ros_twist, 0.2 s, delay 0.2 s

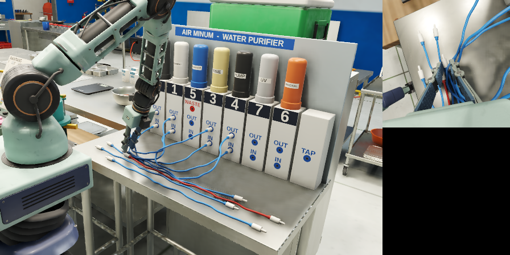R 470 177 41, 5 42 -91, 99 -11 1, 20. Base. Camera -316 -682 563, 76 55 -36, 60 -80 5

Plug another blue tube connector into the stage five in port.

twist: {linear: {x: 0.001, y: 0.012, z: -0.010}, angular: {x: -0.01, y: 0.01, z: 0.01}}
gripper: {position: 0.019}
cmd_vel: {linear: {x: 0.000, y: 0.000}, angular: {z: 0.00}}
